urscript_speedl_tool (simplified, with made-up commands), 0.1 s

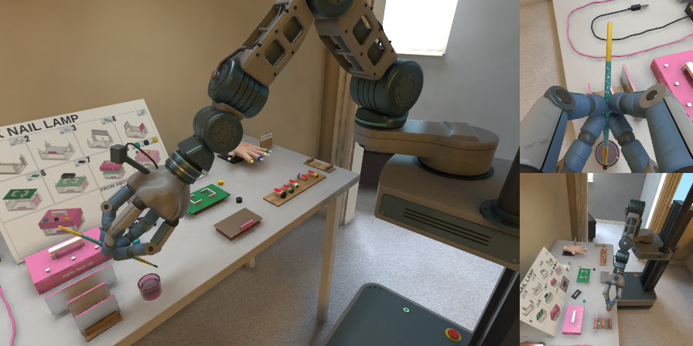R -251 332 382, -67 64 -38, 5 55 84, 8, tips 0 -13 156, 15 0 156, 0 15 156, -14 0 156. Base. Camera 468, -1 46 89, 100 3 0

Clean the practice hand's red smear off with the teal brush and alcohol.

speedl(in_tool([-0.004, 0.016, 0.046, 0.00, 0.00, 0.00]), a=5)
rq_move(255)
set_thumb([0.000, 0.000, 0.000])
set_index([0.000, 0.000, 0.000])
set_middle([0.000, 0.000, 0.000])
set_ring([0.000, 0.000, 0.000])
set_base([0.000, 0.000, 0.00])
